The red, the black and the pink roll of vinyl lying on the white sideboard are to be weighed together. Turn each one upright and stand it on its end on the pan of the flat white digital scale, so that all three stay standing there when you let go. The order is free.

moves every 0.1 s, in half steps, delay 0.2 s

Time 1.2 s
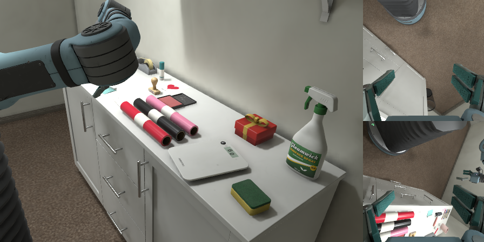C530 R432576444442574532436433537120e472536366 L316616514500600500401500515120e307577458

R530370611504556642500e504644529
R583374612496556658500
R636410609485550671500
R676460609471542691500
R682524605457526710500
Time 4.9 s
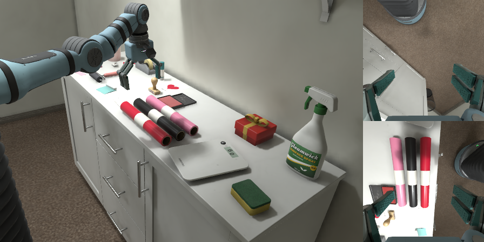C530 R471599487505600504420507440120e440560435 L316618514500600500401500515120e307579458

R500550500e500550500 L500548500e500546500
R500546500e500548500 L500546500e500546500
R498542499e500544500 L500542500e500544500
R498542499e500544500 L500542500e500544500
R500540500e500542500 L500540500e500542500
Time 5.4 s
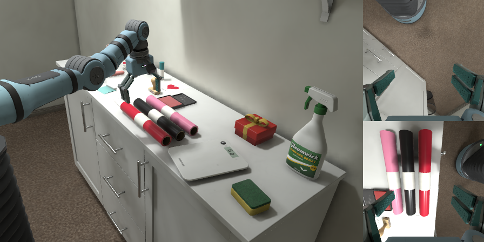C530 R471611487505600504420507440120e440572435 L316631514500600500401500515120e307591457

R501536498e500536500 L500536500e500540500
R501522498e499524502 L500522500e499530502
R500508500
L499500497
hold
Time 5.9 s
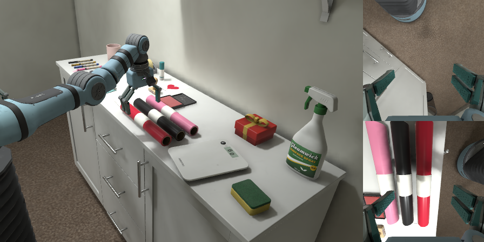C530 R472621487505600504420507440120e440583435 L316641514500600500401500515120e307601458

hold
hold
R500506500500500500460
R500510500500500500460
R500516500500500500460 L500500500
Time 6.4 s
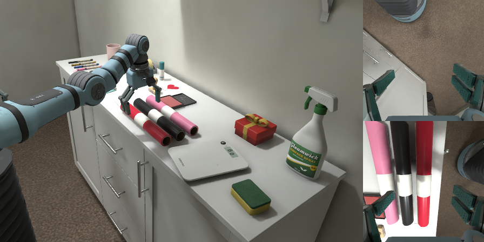C530 R471621487505600504420507440120e440582435 L316641514500600500401500515120e307602458

R498520499500500500460
R500524500500500500461
R500528500
R500532500
R502534501
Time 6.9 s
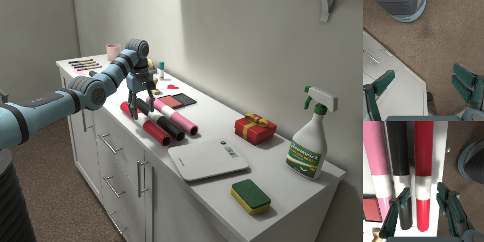C530 R471626487505600504420507440054e440586435 L316641514500600500401500515120e307602458

R502530501
R502526501
R501520503
R500516500
R500508500
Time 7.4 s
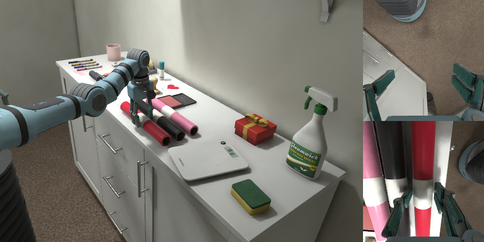C530 R472634488505600504420507440050e440591434 L316641514500600500401500515120e307602458

R500502500
hold
hold
R500500500500500500460
R500500500500500500460
R500500500500500500460
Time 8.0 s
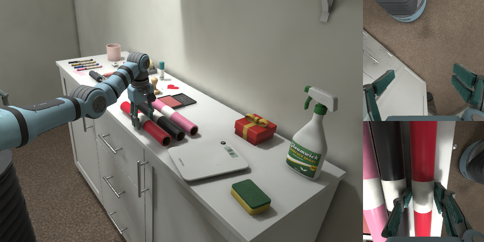C530 R472636488505600504420507440050e440592434 L316641514500600500401500515120e307602458

R500500500500500500460
R500500500500500500490
R500500500500500500490
R501488498500500500490
R501468498501500498500
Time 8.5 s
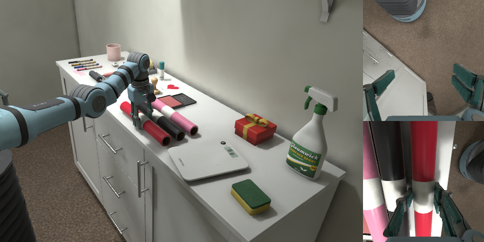C530 R472636488505600504420507440042e440592434 L316641514500600500401500515120e307602458

R507444495498498495500
R519426489495496488500
R534416481490494479500
R547418472486492473500
R553422464484492470500
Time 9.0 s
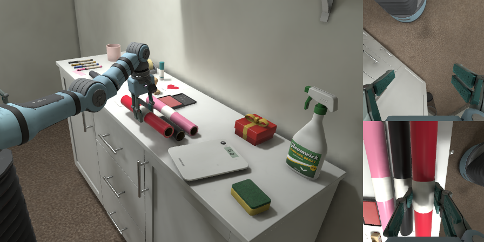C530 R474626487509600503421509439042e440586435 L316641514500600500401500515120e307602458

R556428459480494468500
R553438455477496466500
R550448453475498470500
R546454451472500471500
R543460450471502472500
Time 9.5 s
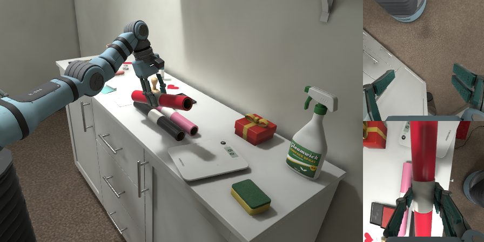C530 R487606477535593489429519432042e439575435 L316641514500600500401500515120e307602458

R537466451471504472500
R535472451470504474500
R534472450468504475500
R534472450468506475500
R532472449468508475500
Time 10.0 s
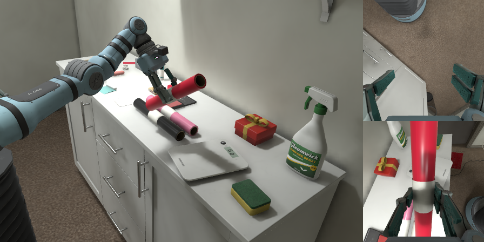C530 R498597465555577468433517428042e439575435 L316641514500600500401500515120e307602458

R530472448469508478500
R529474445469508478500
R526478443469510478500
R523484444469512478500
R523490444468512480500
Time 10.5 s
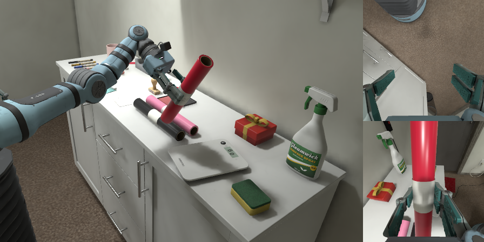C530 R507589451565553446431511428042e441582435 L316641514500600500401500515120e307602458

R523498444468512480500
R520508445468512480500
R518514449469510482500
R518516453470508483500
R517518457476506486500
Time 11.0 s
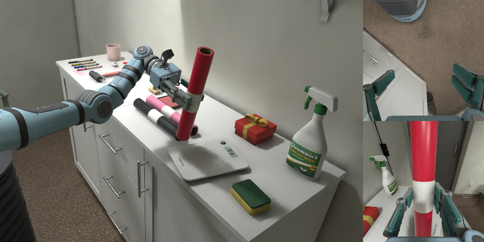C530 R513588437566522428426504433042e445596430 L316641514500600500401500515120e307602458

R515520465483504489500
R511518477490502493500
R505508489
hold
hold
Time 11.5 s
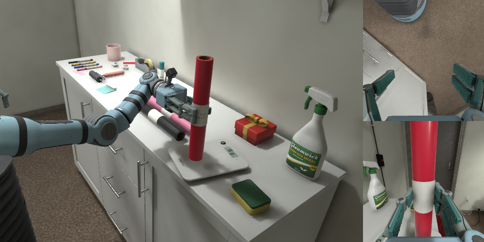C530 R517593427564500423423500436042e449608422 L316641514500600500401500515120e307602458

hold
R503506495
R507514490
R506520492
R503522495
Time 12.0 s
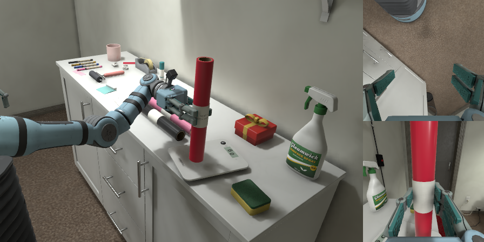C530 R518594426564500423423500436042e449608421 L316641514500600500401500515120e307602458

R499522497
R501518498
R500512500
R500508500
R498504499
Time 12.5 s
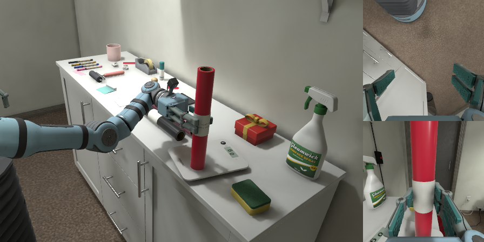C530 R519599425564500423423500436042e450611420 L316641514500600500401500515120e307602458

hold
hold
R502504501499502502500
hold
R500504500
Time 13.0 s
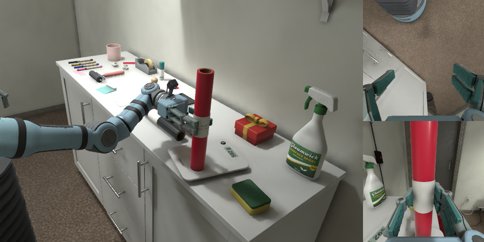C530 R519600425564500423423501436042e450611420 L316641514500600500401500515120e307602458

R500504500500500500517
hold
hold
hold
R496498503
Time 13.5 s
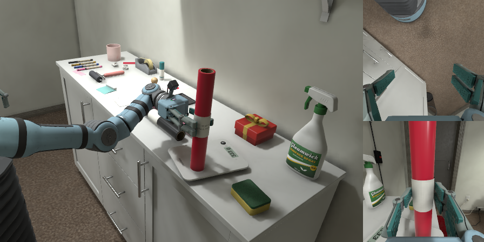C530 R519601425563500423423500437059e449611420 L316641514500600500401500515120e307602458

R485500517
R472502535504498502500
R459508556511496505500
R453512568518494509500
R457514568525492512500
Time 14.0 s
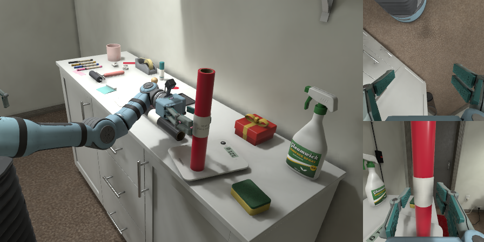C530 R516601429564501423423500436059e447610423 L316641514500600500401500515120e307602458

R465516563532492516500
R470518557535492519500
R474516552535492519500
R479516548535492519500
R481516544534492521500
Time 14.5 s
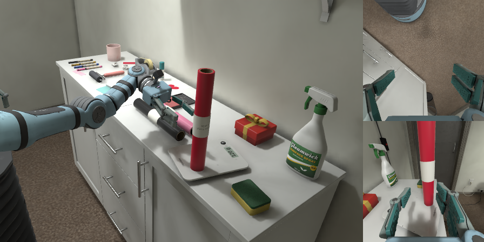C530 R505605446567526430427507432059e439599433 L316641514500600500401500515120e307602458

R482514540534494521500
R485514539533494523500
R486514538533494523500
R487514536533496523500
R487514536535496524500
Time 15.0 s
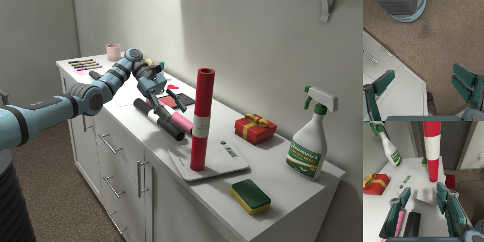C530 R500609457563556446428515432059e437590436 L316641514500600500401500515120e307602458

R485512535533496523500
R484512537533496523500
R482512540535496524500
R481512539533496523500
R481512538533496523500
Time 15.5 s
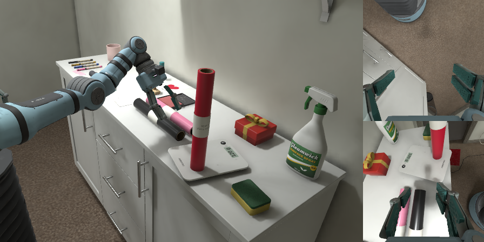C530 R496613467550581469427520435059e439586435 L316641514500600500401500515120e307602458

R483512539533496523500
R483514539533496523500
R482514536531496522500
R483514534529496523500
R489518526524498519500
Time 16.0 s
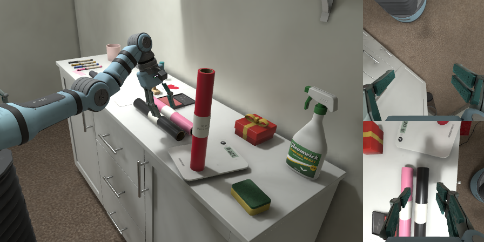C530 R491616478533594496425524439059e443586433 L316641514500600500401500515120e307602458

R495518520518498513500
R499514511510498507500
R501508503
R500504500502500501500
R500502500
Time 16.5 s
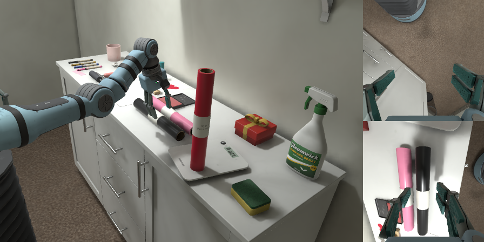C530 R488620484520597514422524442059e446589431 L316641514500600500401500515120e307602458

hold
hold
R504514502500500500490
R507528504
R508538506
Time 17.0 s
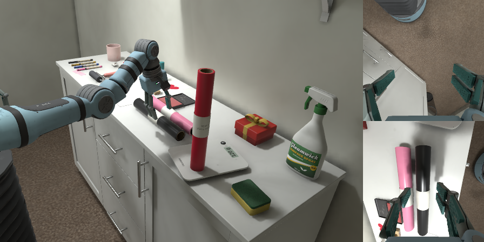C530 R488621484519597514422524442059e446590430 L316641514500600500401500515120e307602458

R510544507
R508542506
R508536506
R506526505
R505520503
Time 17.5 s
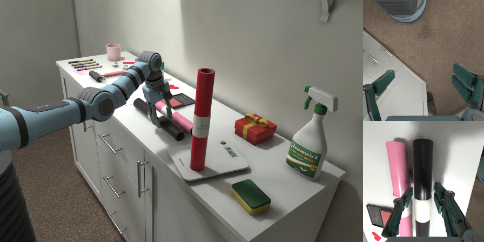C530 R490632486519597514422524442049e446591430 L316641514500600500401500515120e307602458

R502510501
hold
hold
R500498500500500500460
R500498500500500500460
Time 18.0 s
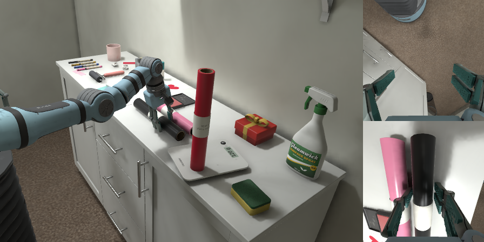C530 R491636486519597514422524442049e446592430 L316641514500600500401500515120e307602458

R500500500500500500460
R500500500500500500490
R500496500500500500490
R498478499500500500490
R498452495499500497500
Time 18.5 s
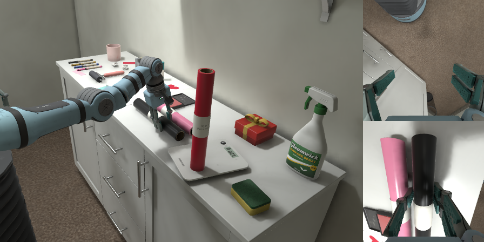C530 R491636486519597514422524442041e446592430 L316641514500600500401500515120e307602458

R503426484495498493500
R511412474488496488500
R520406463481496480500
R527404453475496474500
R531414451471498472500
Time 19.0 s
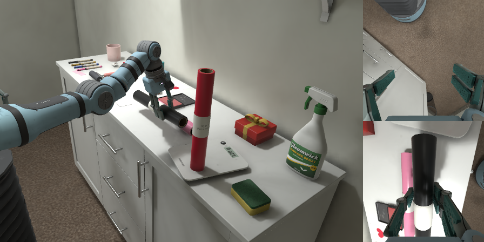C530 R493619483526596509426526439041e446587431 L316641514500600500401500515120e307602458

R531422451471500472500
R529430454470500470500
R527438458470498470500
R527446462472500471500
R528448465472500471500
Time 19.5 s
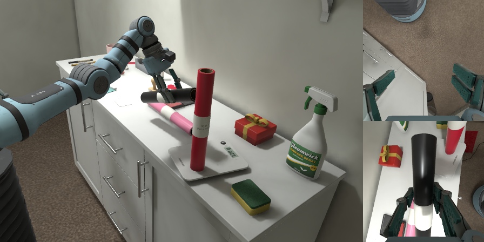C530 R501598470549586487434527430041e443576433 L316641514500600500401500515120e307602458

R528452469469500472500
R528454471469500472500
R528454471471500472500
R528452471471500472500
R527458473469502472500
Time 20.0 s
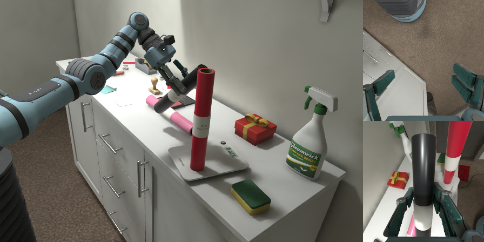C530 R508586462568565467441523423041e440573434 L316641514500600500401500515120e307602458

R526464475469502472500
R526472475469502473500
R526482475468504475500
R526494475468504475500
R524502478468502475500
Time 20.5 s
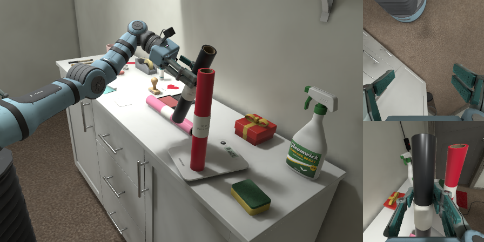C530 R515577455580536452444514418041e440577435 L316641514500600500401500515120e307602458

R523508480470502479500
R523514480471502481500
R521520484478502485500
R519522485486502488500
R512514490491500496500
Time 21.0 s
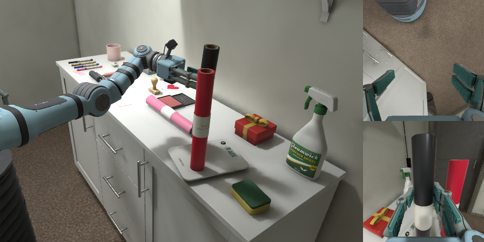C530 R522579449583506444444502417041e443589433 L316641514500600500401500515120e307602458

hold
R497498501500500500500
hold
hold
R510502494
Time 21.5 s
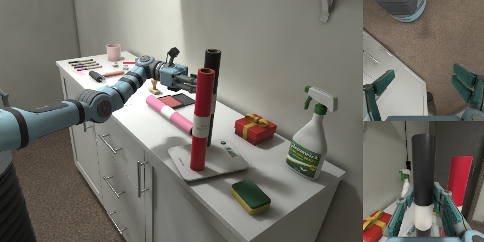C530 R524581448582500443443500418041e444593431 L316641514500600500401500515120e307602458

R520506487
R524510483
R521516484
R512520490
R504520496
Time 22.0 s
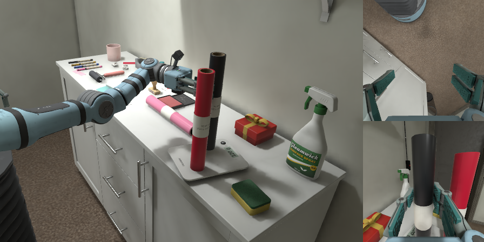C530 R528583445582500443443500418041e446593430 L316641514500600500401500515120e307602458

R501516498
R500512500
hold
hold
R500500500500500500518
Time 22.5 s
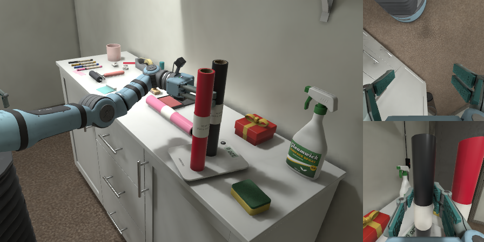C530 R529587444582500443443500418041e447596428 L316641514500600500401500515120e307602458

hold
hold
hold
R496500500
R481500511502500501500
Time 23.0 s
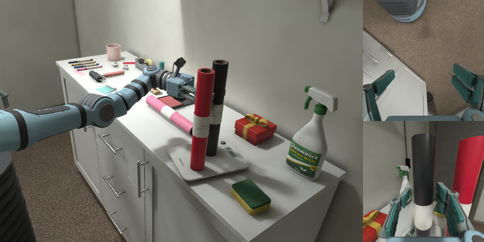C530 R529588444582500443443500418059e447596429 L316641514500600500401500515120e307602458

R463502524504500502500
R447508534511500505500
R441516538520500510500
R450520533526500515500
R462524528533500519500
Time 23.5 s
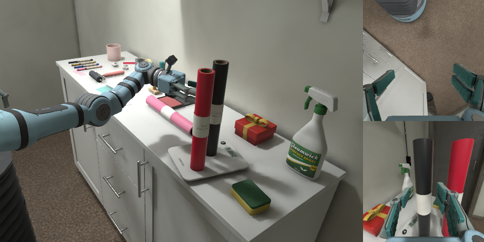C530 R521589450583505444444503417059e443596431 L316641514500600500401500515120e307602458

R471526523534498521500
R476526522532498520500
R479526525531498522500
R480526526531496522500
R482524527531496522500
